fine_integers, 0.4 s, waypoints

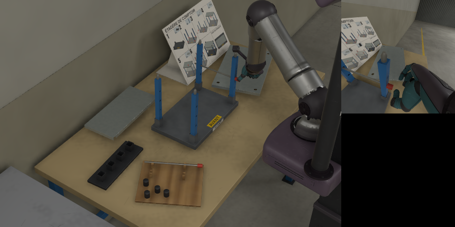R 567 -309 185, 45 7 -89, 14 -99 -1, 16, tips 17 25 107, 17 69 107, 6 43 74, -10 41 64, -22 39 58. Base. Camera -531 1310 1564, 53 -56 -63, -73 -69 0
56726,-30943,18527,-30101,-2148,-7203,1550,1718,2547,10664,1706,6890,10737,578,4303,7391,-1000,4057,6364,-2157,3855,5831,0,0,0

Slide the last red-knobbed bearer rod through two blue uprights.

55725,-31119,19941,-30084,-2154,-7193,1573,1734,2549,10629,1720,6942,10755,572,4308,7408,-1000,4056,6561,-2121,3858,5830,-15,-6,0
